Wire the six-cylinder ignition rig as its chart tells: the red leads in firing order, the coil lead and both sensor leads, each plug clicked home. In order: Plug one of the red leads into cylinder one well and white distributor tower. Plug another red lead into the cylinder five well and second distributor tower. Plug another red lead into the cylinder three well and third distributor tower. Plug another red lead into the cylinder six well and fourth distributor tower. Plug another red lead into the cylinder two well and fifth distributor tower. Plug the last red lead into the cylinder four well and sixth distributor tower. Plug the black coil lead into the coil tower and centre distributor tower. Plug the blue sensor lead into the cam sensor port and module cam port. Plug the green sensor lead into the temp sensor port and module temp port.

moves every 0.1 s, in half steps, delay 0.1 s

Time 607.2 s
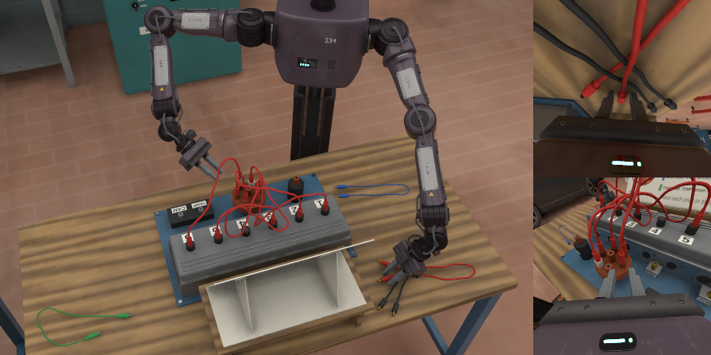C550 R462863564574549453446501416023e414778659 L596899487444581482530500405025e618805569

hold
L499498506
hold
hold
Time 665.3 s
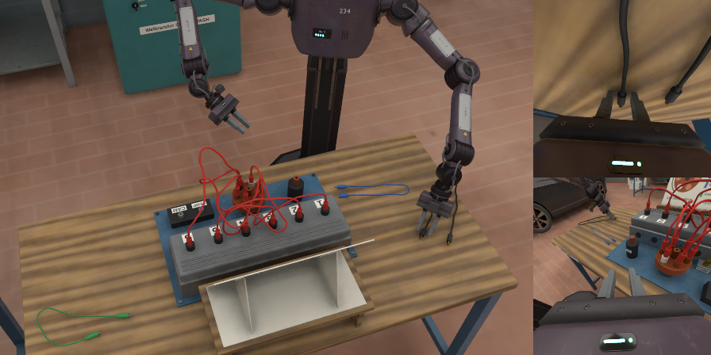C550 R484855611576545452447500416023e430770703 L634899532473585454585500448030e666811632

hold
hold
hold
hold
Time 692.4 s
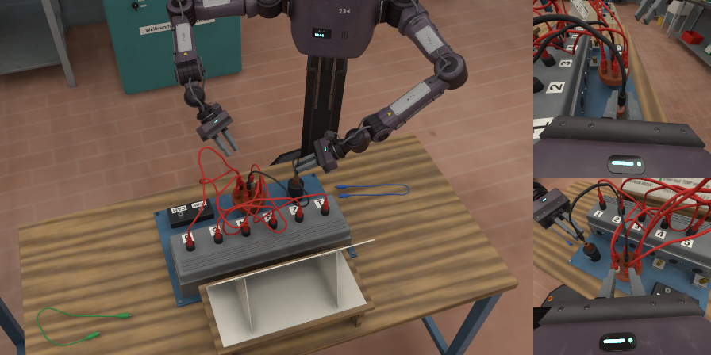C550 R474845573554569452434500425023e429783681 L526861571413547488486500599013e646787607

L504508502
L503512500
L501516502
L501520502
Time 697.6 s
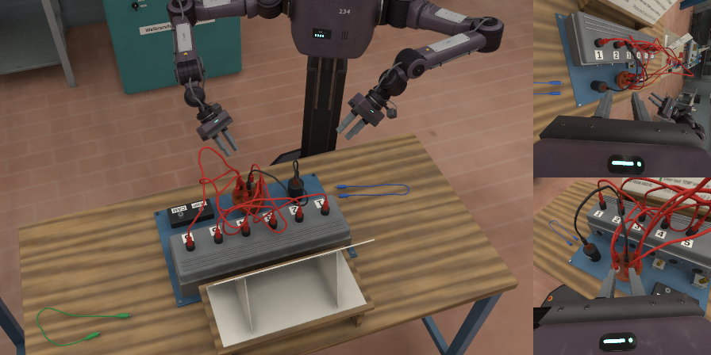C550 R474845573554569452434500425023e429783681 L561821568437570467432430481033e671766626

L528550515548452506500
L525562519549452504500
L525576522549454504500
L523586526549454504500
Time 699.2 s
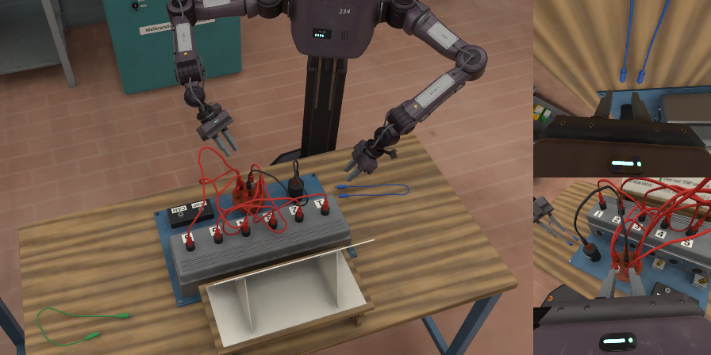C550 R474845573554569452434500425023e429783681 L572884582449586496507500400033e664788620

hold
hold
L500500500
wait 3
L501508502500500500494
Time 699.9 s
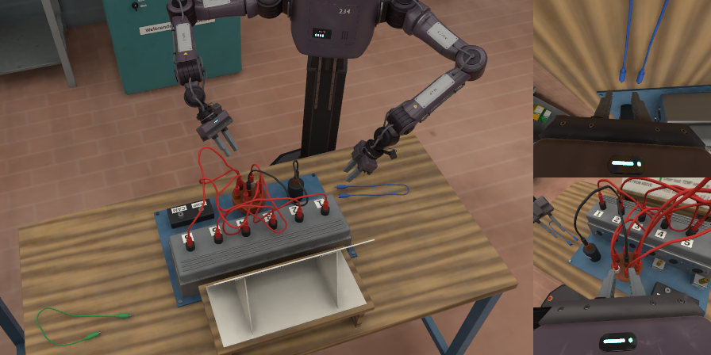C550 R474845573554569452434500425023e429783681 L572884582449586496507500400033e664789620

L500520503
L497534502500502500500
L494542502
L494544502500502500500
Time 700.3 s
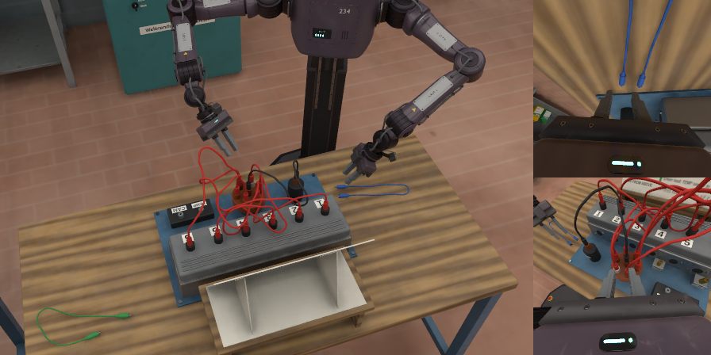C550 R474845573554569452434500425023e429783681 L571891582449586497506500400033e661792618

L497540502
L498532501
L500524503
L501512502
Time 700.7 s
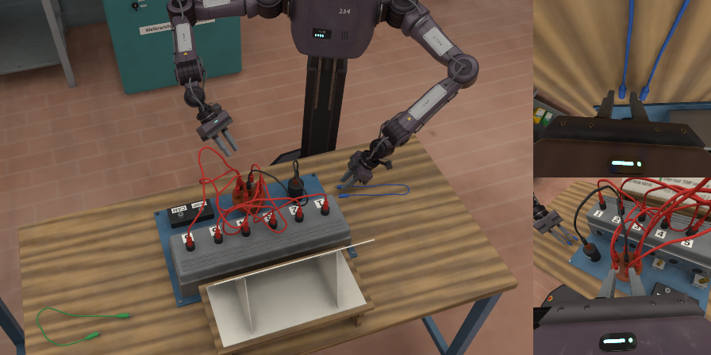C550 R474845573554569452434500425023e429783681 L570898582449586497506500400027e658796617

L501506502
hold
hold
L501500502500500500472
hold
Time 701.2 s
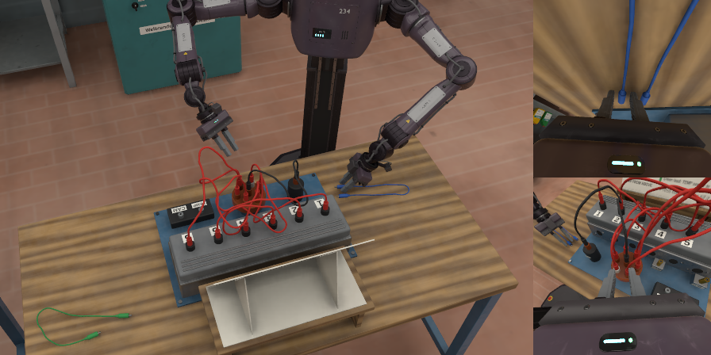C550 R474845573554569452434500425023e429783681 L570899582449586497506500400027e658797617

hold
hold
hold
hold
hold
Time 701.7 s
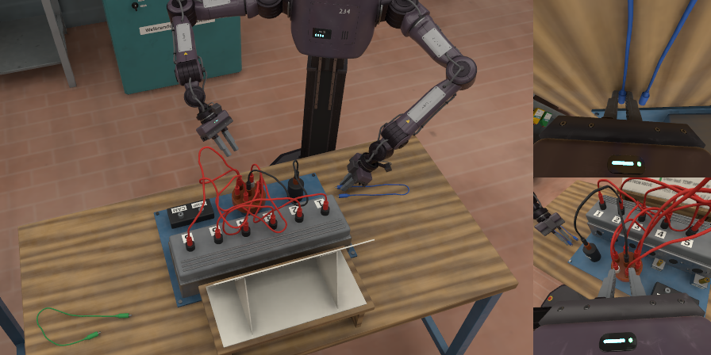C550 R474845573554569452434500425023e429783681 L570899582449586497506500400012e658797617

hold
R507484503500498500523 L501490504
R513466505 L502476503e501484494
R524442510500498500500 L502454499498504501500
R535422512500498500500 L501436502497508500500
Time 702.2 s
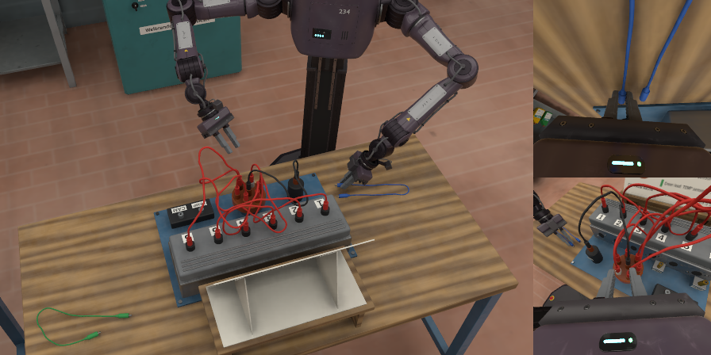C550 R476838574555569453435500424040e429782682 L569894582449586498504500400012e660793617

R548402516500496500500 L502414503496518498500
R557392519501494502500 L502396506495528496500
R568394521501492502500 L502382506493538493500e500436490
R579402523500490500500e505490465 L503376508491544487500e486424483
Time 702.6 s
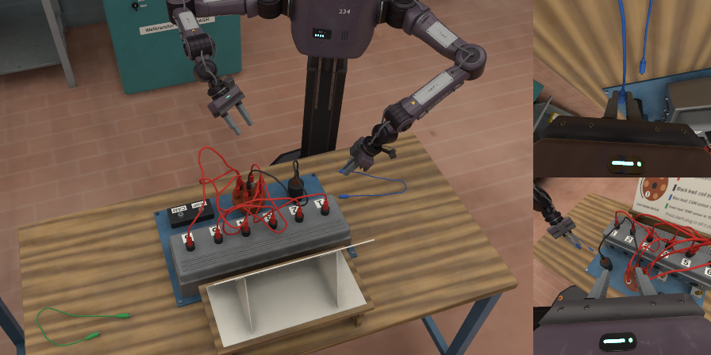C550 R488815577556570455438500421046e429780680 L570873583451587503485495401012e662782617

R589422526500490500500e505486462 L505372507489544481500e476420480
R598444529500490500500 L503370505488542476500e465420478
R605480531500490500500 L506372505488538472500e451416478
R607512530499488498500 L508372504487532468500e441404482
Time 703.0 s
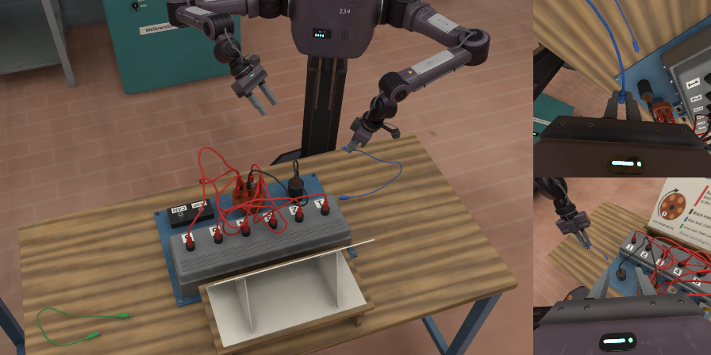C550 R512804583560570460445499416046e431777672 L571841584472596507451492413012e657764614

R599548531499488498500 L507374503486524463500e426376496
R590572527500490500500 L506374501485518461500e414352516
R578590524500492500500 L506380501484510463500e409356537
R569602522500494500500 L508388501482504464500e409370554
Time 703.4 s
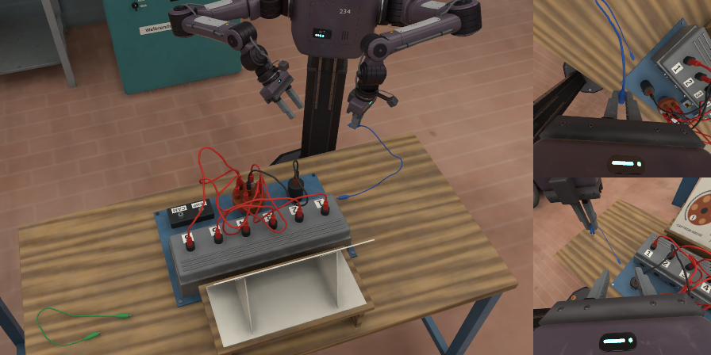C550 R531821588563570465451500413046e433783664 L572815584500600497440498420012e641735618

R563610520499494498500 L510402500484498467500e412394562
R556614517499494498500 L507414500486494473500e418416565
R551618513500496500500 L506426498487494478500e428436560
R545618512500496500500 L507440500487492482500e437452554
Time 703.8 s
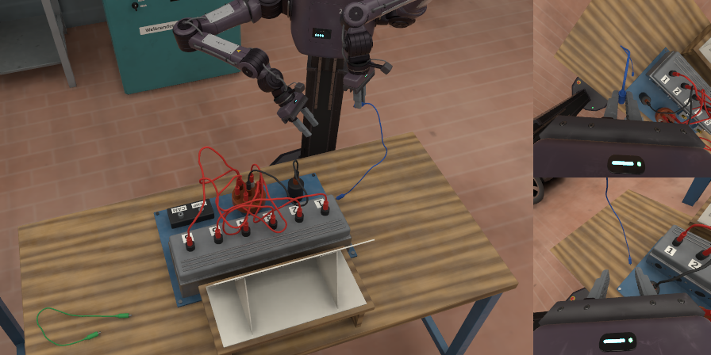C550 R542843592564569467455500411046e438794659 L573798583518598488443500418012e624715632

R537608511 L507460500491492487500e450470540
R531592510498498501500 L506478501493494490500e461484525
R522566507 L506494501495498493500e475492513
R512542504 L504502502498500497500e485496506
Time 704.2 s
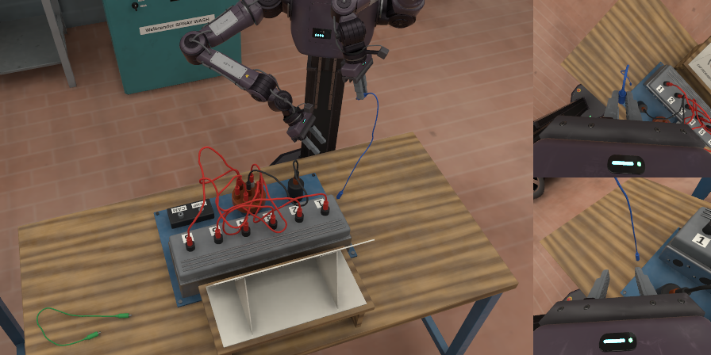C550 R549864593565569469457500410046e442803656 L574793583527595483446500416012e616710639

R505522504 L502504503e491498501
hold
R501500502500498500500
R501498502
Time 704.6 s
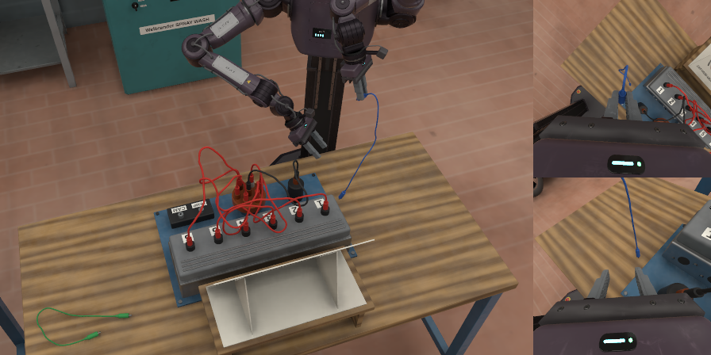C550 R549866594565569469457500410046e443804656 L574793583527595483446500416012e615710640

hold
hold
hold
hold
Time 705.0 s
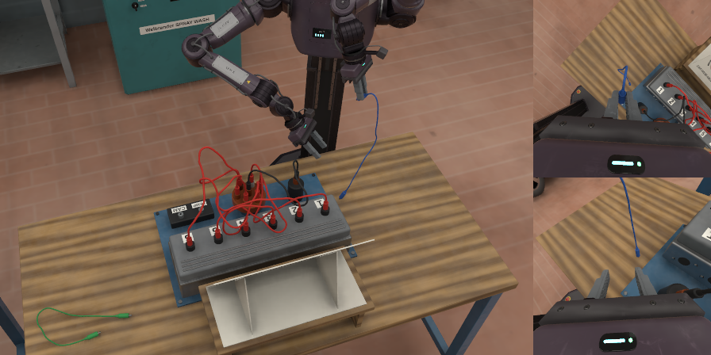C550 R549866594565569469457500410046e443804656 L574793583527595483446500416012e615710639

R502500503
hold
L504500502
hold
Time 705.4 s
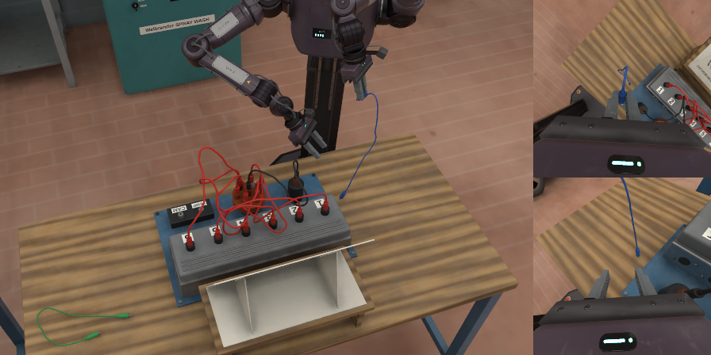C550 R549866594565569469457500410046e443804656 L574793583527595483446500416012e615710639

hold
L502498503
hold
hold
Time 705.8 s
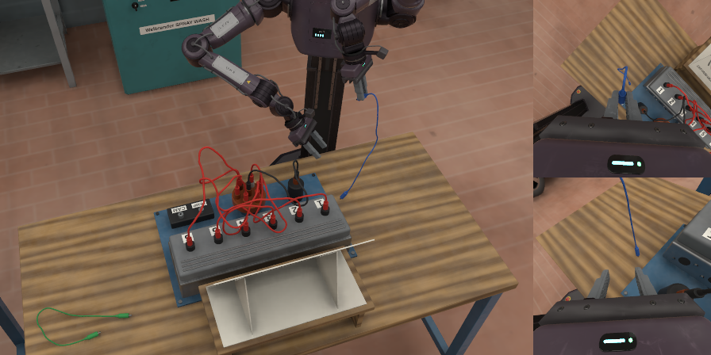C550 R549866594565569469457500410046e443804656 L574793583527595483446500416012e615710639

hold
hold
hold
hold
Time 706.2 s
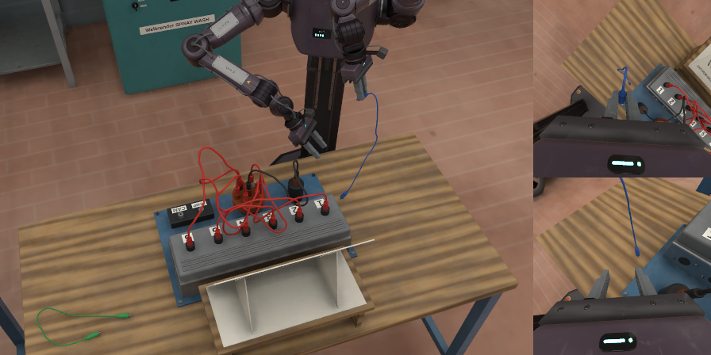C550 R549866594565569469457500410046e443804656 L574793583527595483446500416012e615710639

R500488507
R499472516498502501500
R497452527496502501500
R498438536494500502500
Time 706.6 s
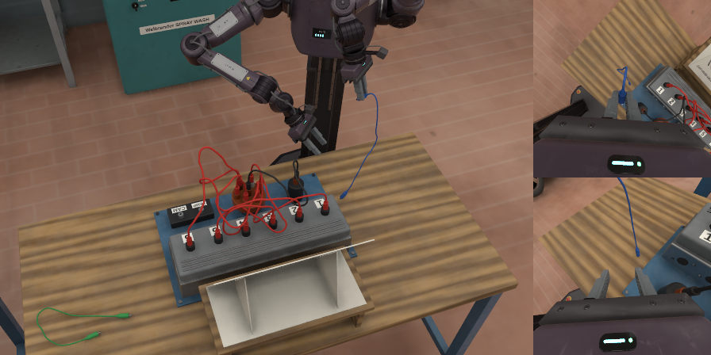C550 R549858598565569467457498410046e440802659 L574793583527595483446501416012e615710639

R503436532491502504500
R512448521489504505500
R520484498489504508500
R526520474489502508500
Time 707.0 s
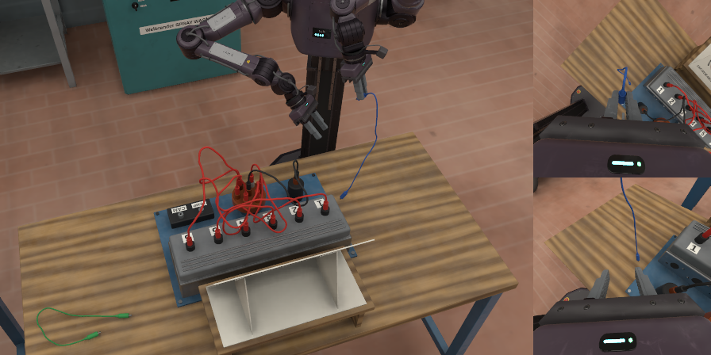C550 R550851600561569460455489411046e439799659 L574793583527595483446500416012e615710639

R530554455490502507500
R529578443492502506500
R528588439493502505500
R526588440495502503500
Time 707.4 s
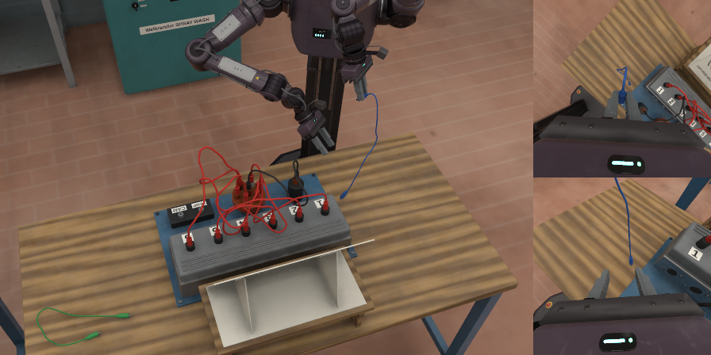C550 R557866588558569456454482413046e448809651 L574794583527595483446500416012e615710639

R522580448495502503500
R519568457
R513548469
R506530481498500501500
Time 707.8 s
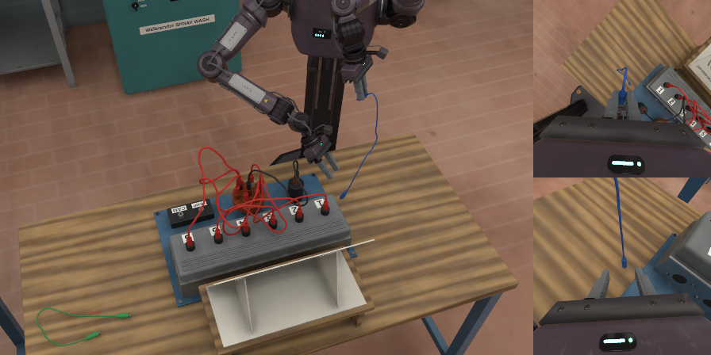C550 R561881578556569454454480414046e457816647 L574793583527595483446500416012e615710640

R504514492
hold
hold
hold
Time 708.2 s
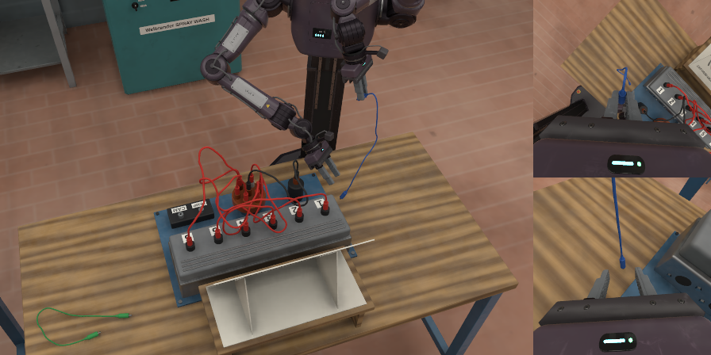C550 R561883577556569454454479414046e458816646 L574793583527595483446500416012e615710640

R507504495500502500500
R513512491
R521522485498502501500
R525528480500504503500
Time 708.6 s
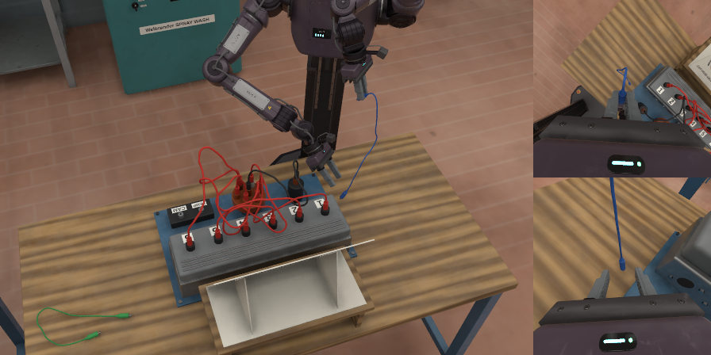C550 R564887574555569453453479414046e461818644 L574793583527595483446500416012e615710640

R528530481500504503500
R525526483
R520524486
R516520489
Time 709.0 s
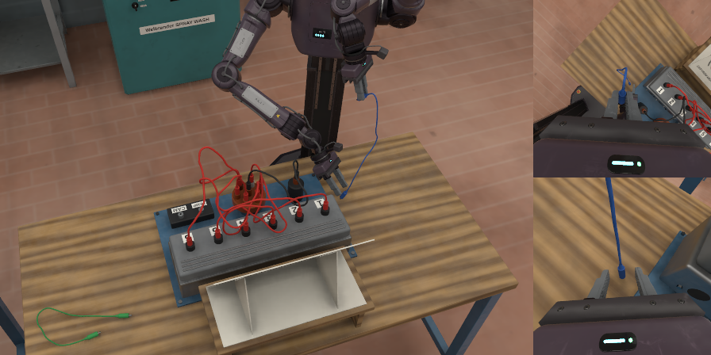C550 R569893570553569452452478415046e469821641 L574793583527595483446500416012e615710640

R511514492
R508508494
hold
hold
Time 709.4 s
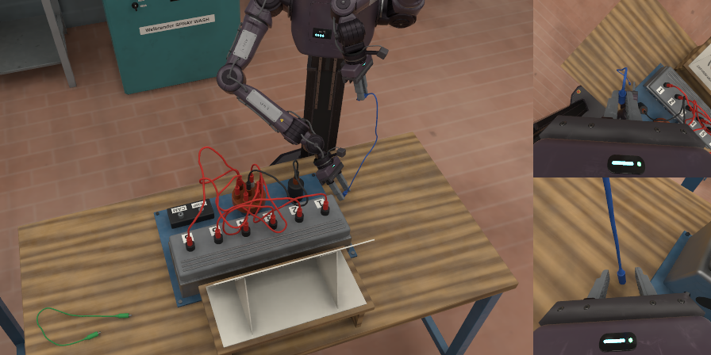C550 R571895568554569452452478415046e472822640 L574793583527595483446500416012e615710640

R500498503500500500460
R501498502500500500460
R501498502500500500460
hold
R498498501500500500460
R498498501500500500473
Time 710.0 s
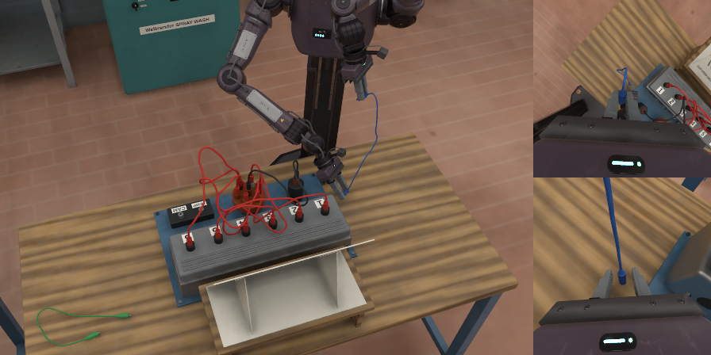C550 R571895569554569452452478415020e472822640 L574793583527595483446500416012e615710640

R501498502
hold
hold
hold
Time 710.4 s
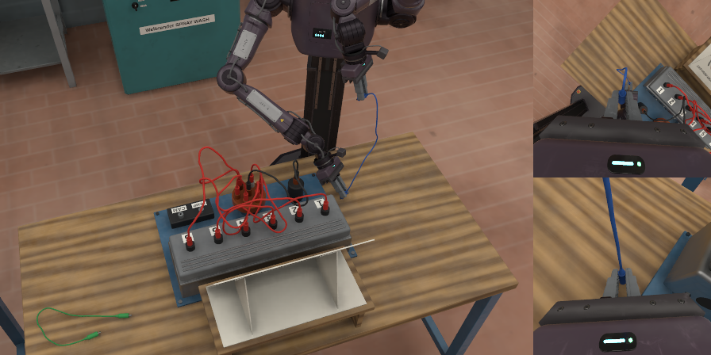C550 R571895568554569452452478415012e472822640 L574793583527595483446500416012e615710640

R500490503 L502494503497504500500
R500478503 L502488503497512500500
R498460501 L502482503494524499500
R495442503500502500500 L506480501492534499500
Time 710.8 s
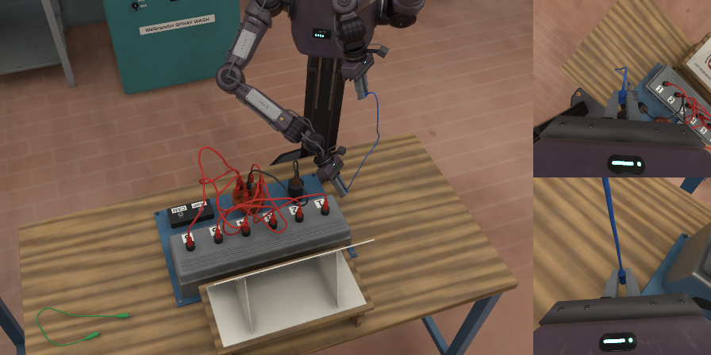C550 R570890568554569452452478415012e470821640 L575791583525594479438499421012e618709642

R490424507502504499500 L509482499490542497500
R482412510503506500500 L519486496489548498500e557502511
R472408512504508499500 L555496484489552498500e599520499
R466414514507510500500 L591508470489552498500e632542490
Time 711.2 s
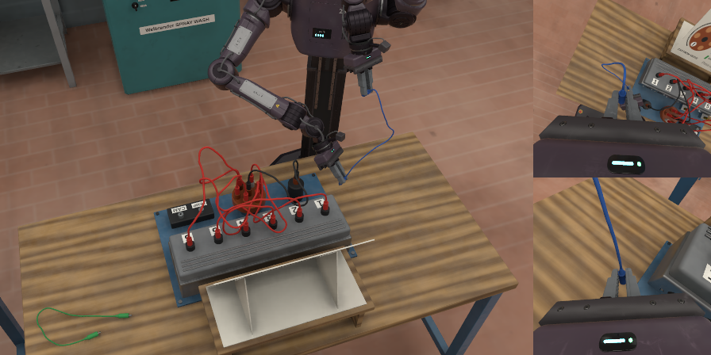C550 R566872570552570451448480417012e463815640 L580789581517592463414495448012e632709645

R469428515507510503500 L614520464490546500500e647566490
R470438513507510503500 L623528463492540499500e645588494
R463436516507512500500 L617540462490542497500e633600509
R452430522509516499500 L602556465488548496500e620610526
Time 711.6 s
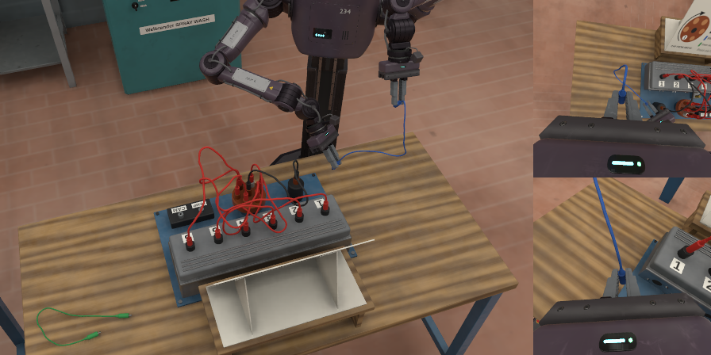C550 R557855574546573450440485422012e457809641 L609797571501588453401493485012e665727646

R438424526509520499500 L569580476488554496500e607634520
R424426531509522496500 L534600489486558498500e587658512
R414442534511526492500 L491612501486556498500e555634508
R410464536510528490500 L454612515488552496500e527598501
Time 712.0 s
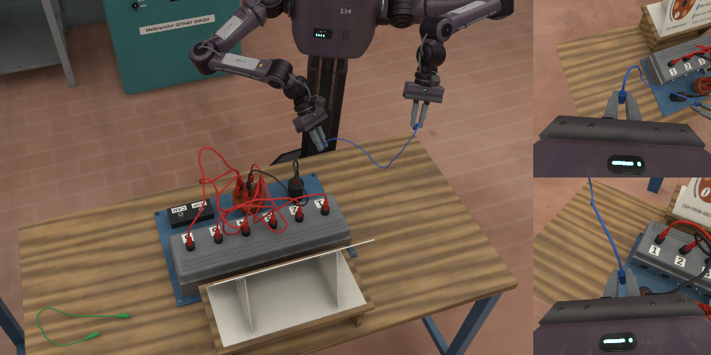C550 R543842579541575448428491431012e447801647 L615817568484584448403495523012e684758650

R414490534508526490500 L427602524488546496500e508560487
R426510530506522491500 L419590530492538499500e493528473
R447520522505516494500 L433566527493526500500e491516472
R468518513503510498500 L458542517496518501500e493512480
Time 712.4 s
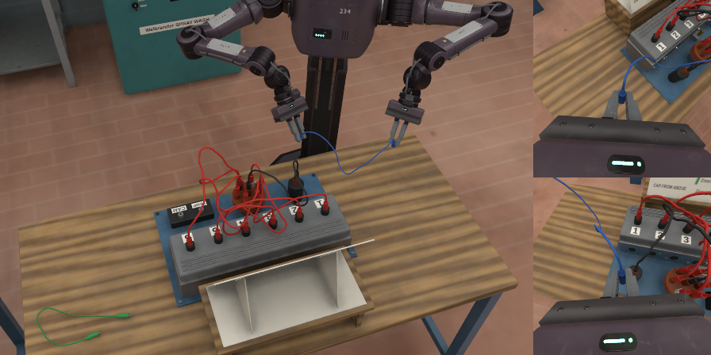C550 R527842586537575445417499444012e437797661 L600837574471581449413500549012e684767646

R487510506 L480520509
R498504504500502500500
hold
hold
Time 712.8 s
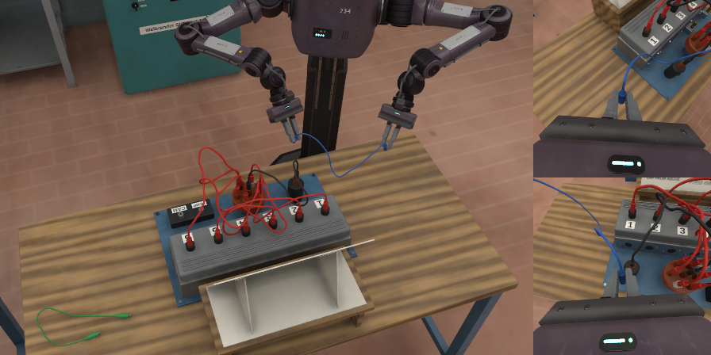C550 R526844586535575444416500446012e437797663 L598840574469581450415500553012e684768645

hold
hold
R498498501 L497498502
L496498501
hold
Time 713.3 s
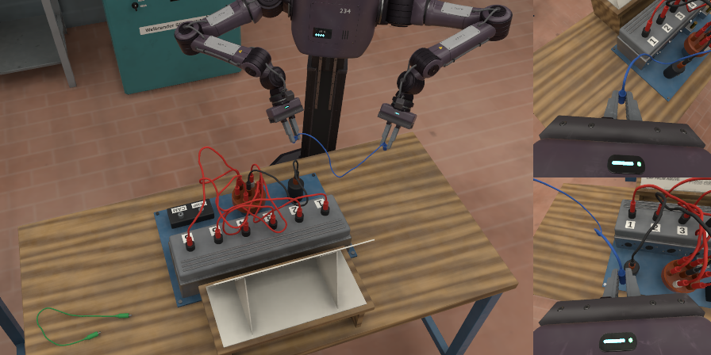C550 R525844586535575444416500446012e436797663 L597839574469581450415500553012e683767644

hold
hold
B500499501
B499495503
B498488506
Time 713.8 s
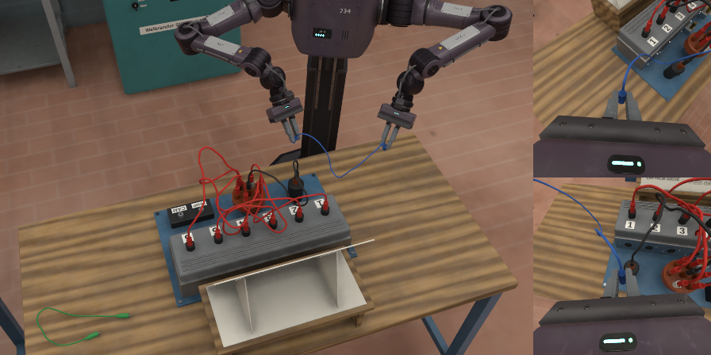C550 R525844586536575445416500445012e436797663 L597840575469581450415500552012e683767645

B496481510
B495475514
B495469517
B494463519
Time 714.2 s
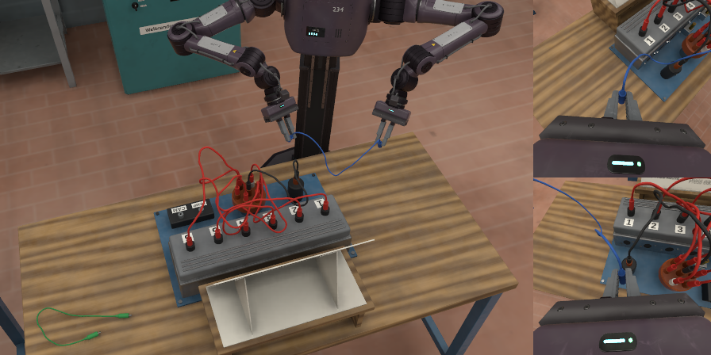C550 R520844588538575446418500442012e427797662 L591839579471581448413500549012e674767652

B493457522
R497500502 B492452526
B491448529
B491444530
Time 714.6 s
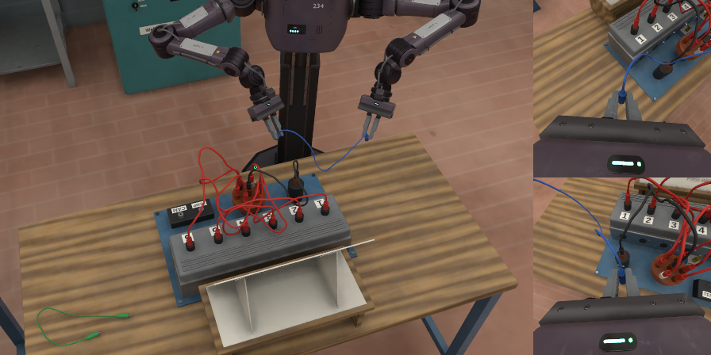C550 R506844591543575450424500435012e410797657 L579839589476581446409500541012e657767667

B491441532
B490438533
B489435535
R498498501 B490433536
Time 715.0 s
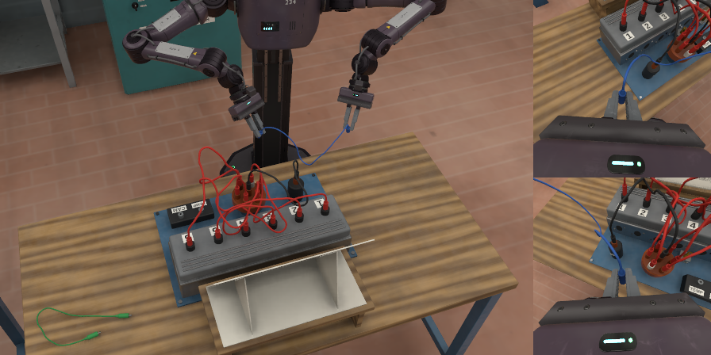C550 R491844593548575454431500428012e388797649 L563839599482581444405500531012e633767684

B490432537
B489432536
B489433536
B490433536
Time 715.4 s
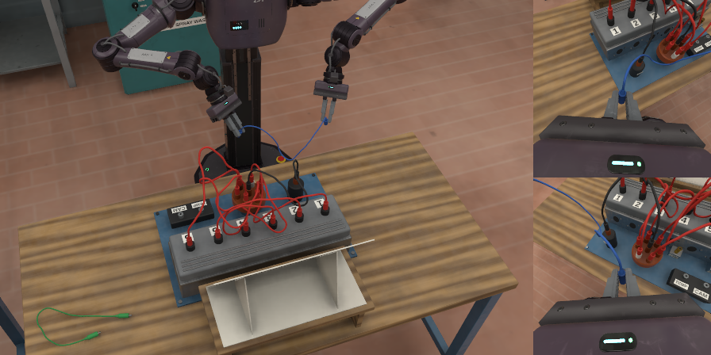C550 R475844594552575459439500421012e366797637 L547839606487581442402500521012e605767700

B490434536
B490437534
B490440533
B491443531
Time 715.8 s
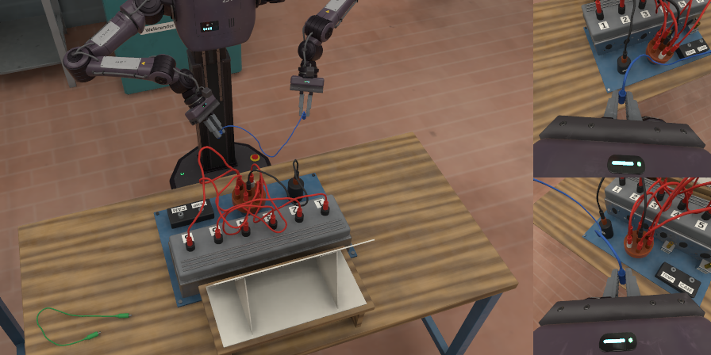C550 R458844592556575466448500414012e346797624 L527839613494581441400500510012e577767712

B491446529
B492451526
B493456524
B494462521
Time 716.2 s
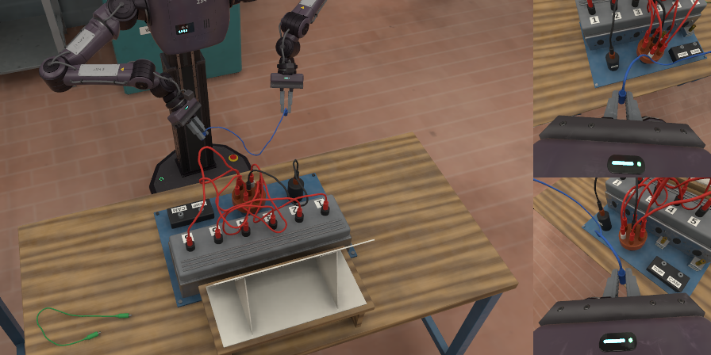C550 R447844590559575470455500411012e332797612 L515839616499581441400500503012e555767719

B494467518
B495473514
B496479511
B497486508
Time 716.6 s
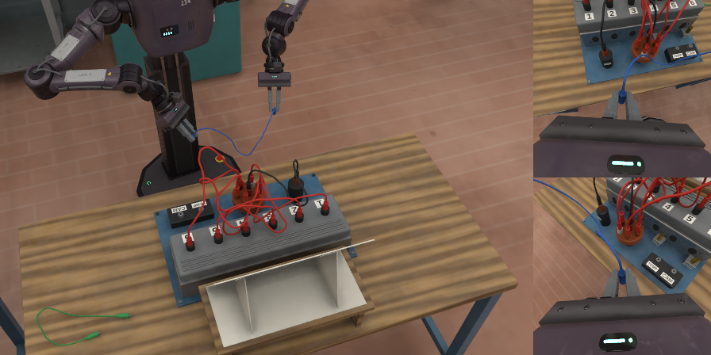C550 R440844588560575473459500409012e324797605 L507839617501581441400500498012e542767723

B498492505
B500496502
B502493502
B504485505
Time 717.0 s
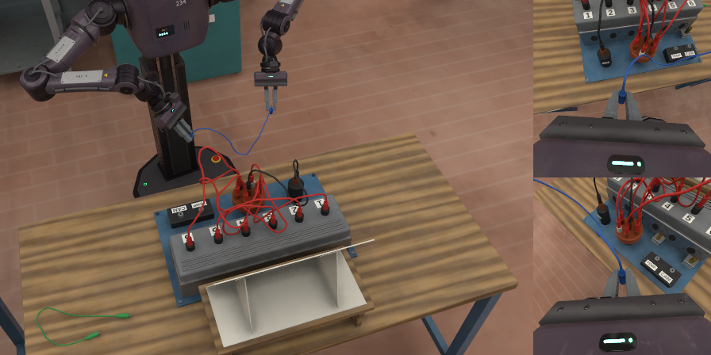C550 R439844588560575473460500408012e322797603 L505839617502581441400500497012e538767723

B505476509
B507468513
B508460515
B510454517
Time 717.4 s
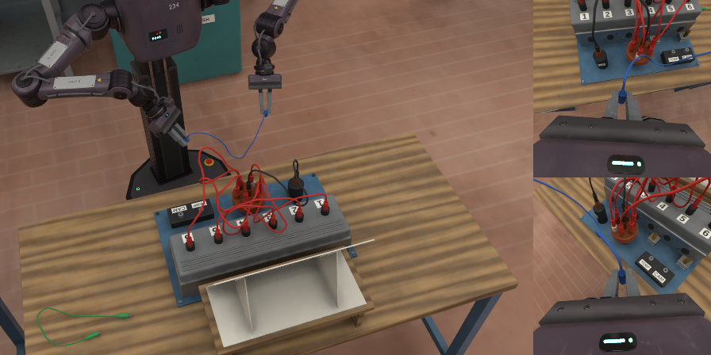C550 R431844579561575476464500407012e314796592 L496839611504581441400500493012e527767718

B511449520
B513444522
B513440523
B514438524
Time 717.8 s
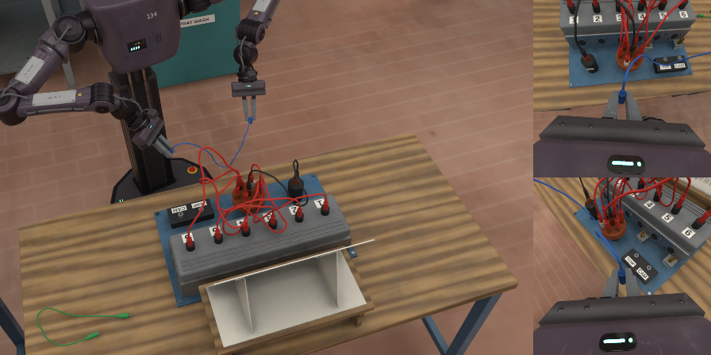C550 R421844566563575479469500405012e303797570 L484839603508581441401500487012e506767711

B515436525
B515436524
B514437524
B513438524
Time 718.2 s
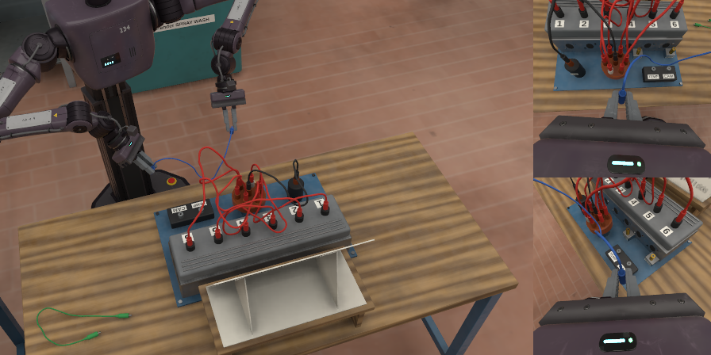C550 R409844549564575484477500403012e291797543 L469839589512581442402500479012e483767700

B513441523
B512446521
B511451519
B510457517
